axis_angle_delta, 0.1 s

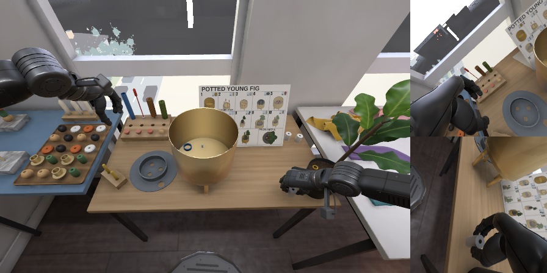R 388 -310 67, 12 -26 -96, 50 85 -17, 18, tips 15 30 123, 24 65 125, 6 62 124, -10 40 59, -21 39 54. L 489 321 323, -1 0 -100, -100 1 1, 46, tips 15 -17 124, 24 -77 126, 7 -77 126, -10 -40 66, -22 -39 59. Base. Head 3 46. Camera 85 4 684, 67 4 -74, 5 -100 0

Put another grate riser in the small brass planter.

right position: 0.7 1.4 5.4; rotation: -0.14 0.96 -0.23 0.1; gripper: 0.3; thumb: 0.3 2.2 -0.7; index: -0.2 -1.4 -0.4; middle: 0.0 -1.0 -0.4; ring: 0.0 0.1 -0.2; little: 0.0 0.1 -0.2
left position: 0.0 0.0 0.0; gripper: 4.5; thumb: 0.1 0.0 0.0; ring: 0.0 0.0 0.0; little: 0.0 0.0 -0.1
base: 0.0 0.0 0.0
